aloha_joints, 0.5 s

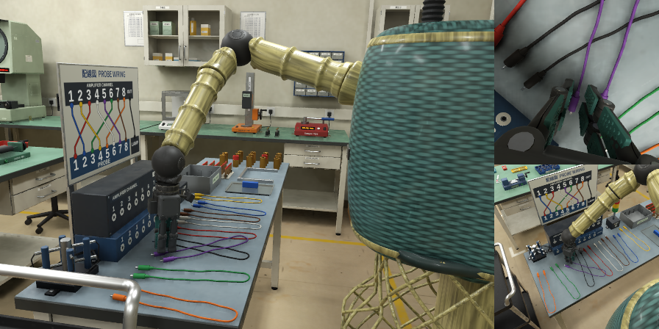R joints 110 16 45 107 -82 -46 44, 668 18 33, 4 4 -100, -60 80 1, 21. Torso joints 687. Base. Camera 256 945 492, 19 -95 -22, -98 -21 3
[1.912, 0.277, 0.787, 1.866, -1.436, -0.797, 0.771, 0.18, 0.687, 0.000, 0.000, 0.000]

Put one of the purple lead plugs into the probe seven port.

[1.897, 0.266, 0.771, 1.857, -1.454, -0.776, 0.783, 0.18, 0.687, 0.000, 0.000, 0.000]
